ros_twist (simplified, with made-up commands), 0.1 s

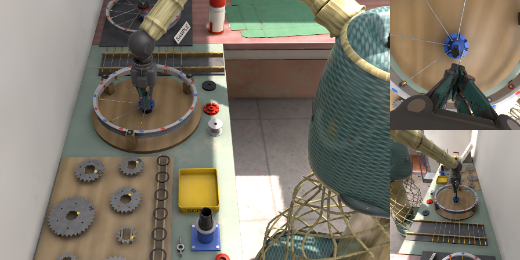R 744 -140 106, -1 8 -100, -100 -9 0, 1. Base. Camera 375 949 1130, 12 -69 -72, -98 -18 0

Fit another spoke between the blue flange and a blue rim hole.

twist: {linear: {x: -0.002, y: 0.003, z: -0.084}, angular: {x: -0.02, y: 0.02, z: 0.06}}
gripper: {position: 0.000}
cmd_vel: {linear: {x: 0.000, y: 0.000}, angular: {z: 0.00}}
